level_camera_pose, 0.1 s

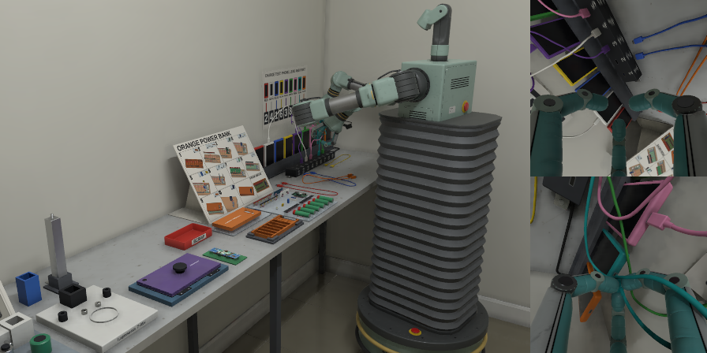R 289 504 2661, -35 91 21, -77 -41 50, 7, tips 0 -9 131, 12 6 133, -11 6 133. L 232 503 2212, -56 75 36, 63 66 -40, 30, tips 0 23 133, 20 -11 132, -20 -11 132. Base. Camera 679, 0 29 96, 100 0 0
R572626915465591521423459550007t500500500i500500500m500500500 L558626803444575536563566460030t500500500i500500500m500500500 B500500500

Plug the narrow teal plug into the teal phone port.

R572627915465591521423459550006t500515488i477487478m524487478 Lt500499500
